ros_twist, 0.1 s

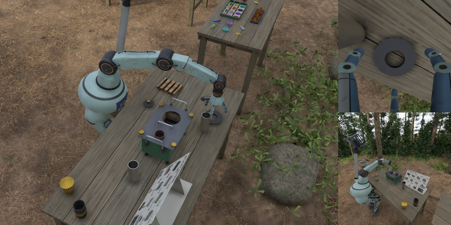R 646 128 63, 0 0 -100, 0 100 0, 142, tips 0 -80 147, 69 40 146, -69 40 147. Base. Camera 956 -1386 1575, -27 65 -71, 90 42 5

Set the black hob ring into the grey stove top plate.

twist: {linear: {x: -0.005, y: -0.003, z: -0.111}, angular: {x: 0.00, y: 0.00, z: 0.00}}
gripper: {position: 0.142}
thumb: {thumb_x: 0.000, thumb_y: 0.000, thumb_z: 0.000}
index: {index_x: 0.000, index_y: 0.000, index_z: 0.000}
middle: {middle_x: 0.000, middle_y: 0.000, middle_z: 0.000}
cmd_vel: {linear: {x: 0.000, y: 0.000}, angular: {z: 0.00}}
